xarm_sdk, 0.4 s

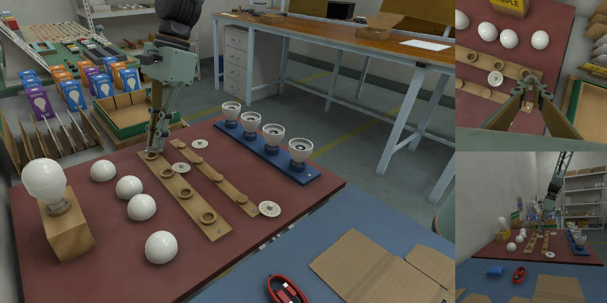R 579 -707 41, 36 10 -93, 18 -98 -4, 11. Base. Camera 813 -87 436, -51 -65 -57, -79 61 0
arm.set_servo_cartesian([578.8, -707.1, 41.0, -177.8, -22.1, 9.4])
arm.set_gripper_position(52)
base.move(0.0, 0.0, 0.0)

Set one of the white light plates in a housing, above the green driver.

arm.set_servo_cartesian([560.9, -707.6, 60.7, -178.0, -20.3, 9.4])
arm.set_gripper_position(38)
